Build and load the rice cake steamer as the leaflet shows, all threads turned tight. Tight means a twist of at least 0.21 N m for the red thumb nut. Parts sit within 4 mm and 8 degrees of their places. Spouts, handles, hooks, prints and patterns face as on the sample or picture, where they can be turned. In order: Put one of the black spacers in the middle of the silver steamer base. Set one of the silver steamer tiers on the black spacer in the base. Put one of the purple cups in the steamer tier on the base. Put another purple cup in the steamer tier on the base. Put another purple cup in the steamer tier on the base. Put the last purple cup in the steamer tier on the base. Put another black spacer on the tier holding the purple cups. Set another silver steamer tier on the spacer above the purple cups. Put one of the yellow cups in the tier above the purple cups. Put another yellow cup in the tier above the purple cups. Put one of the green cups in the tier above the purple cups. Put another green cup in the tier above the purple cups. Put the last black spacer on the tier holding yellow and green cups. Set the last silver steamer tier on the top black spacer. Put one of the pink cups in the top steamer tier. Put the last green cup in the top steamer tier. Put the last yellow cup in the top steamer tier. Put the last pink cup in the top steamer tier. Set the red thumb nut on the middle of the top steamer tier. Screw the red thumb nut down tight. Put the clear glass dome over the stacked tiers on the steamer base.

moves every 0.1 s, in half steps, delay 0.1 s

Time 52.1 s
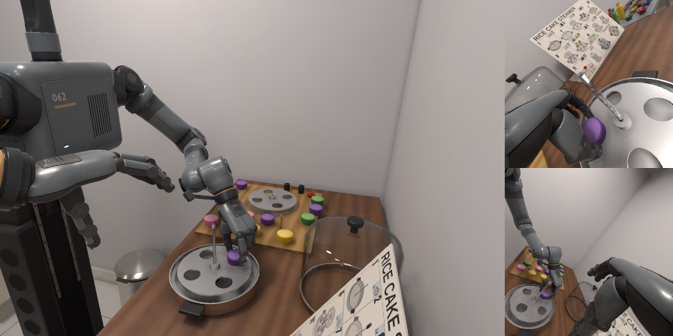C521 R455557350535587536560450562096t517487622i529606623m506607625r482607621e355577335 L492625413501600499435501576027t516484623i526426625m506455564r486458557e446580518

Lt501494499i500505499
Lt500499500i500501500
Lt500501500i500499500
Lt500502500i500499500
Lt500502500i500498500
Lt500503500i500497500
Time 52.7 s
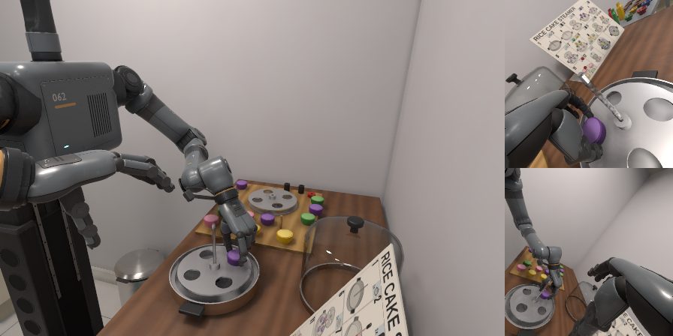C521 R455557350535587536560450562096t517487622i529606623m506607625r482607621e355577335 L492625413501600499435501576030t516486623i526424625m506455564r486458557e446580518

Lt501506500i501493500m500501504r500501503
Lt501504500m500501507r500501505
Lm500501507r500501505
Li500498500m500500506r500501505
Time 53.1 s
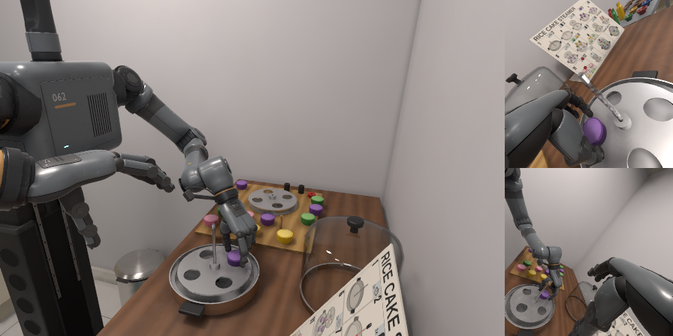C521 R455557350535587536560450562096t517487622i529606623m506607625r482607621e355577335 L492625413501600499435501576038t517491623i527417625m506457569r487459561e446580518

Lm500500504r500501505
Lm500499503
hold
hold
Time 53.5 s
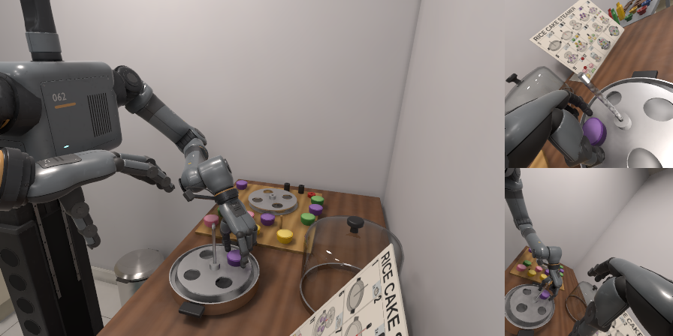C521 R455557350535587536560450562096t517487622i529606623m506607625r482607621e355577335 L492625413501600499435501576039t517491623i527416625m506456575r487460566e446580518

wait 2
L502488504
L506468508
L521460524501498498500
L541468547
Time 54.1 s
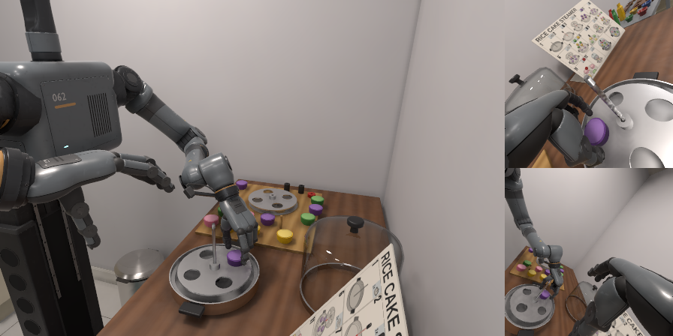C521 R455557350535586536560450562096t517487622i529606623m506607625r482607621e355577335 L493620414501600499434501576039t517491623i527416625m506456575r487460566e447578520

L557482566503498497500
L564492575503498497500e504466544
L569496579503498497500e504464544
L570496580503498497500
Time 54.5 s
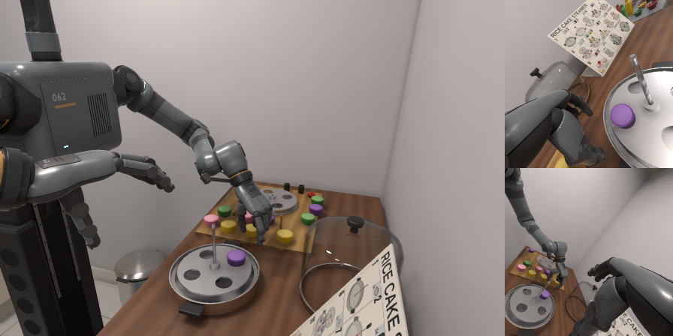C521 R455557350535586536560450562096t517487622i529606623m506607625r482607621e355577335 L506617429503600501433501574039t517491623i527416625m506456575r487460566e448571529

L570498580504496495500
L569498579
L569498579503498497500
L570496580502498494500
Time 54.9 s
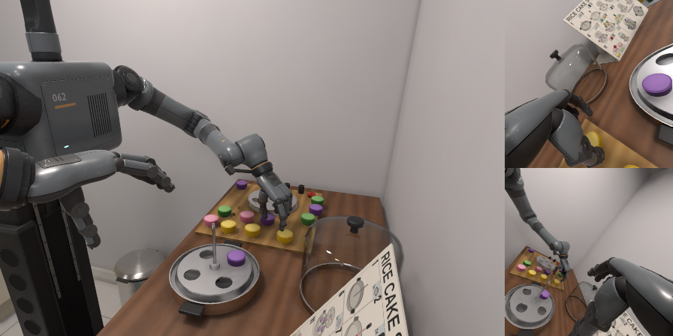C521 R455557350535586536560450562096t517487622i529606623m506607625r482607621e355577335 L522616446506600503432502573039t517491623i527416625m506456575r487460566e449565536

L569498582502496494500
L569496579504496495500
L569496579
L569498579503498497500
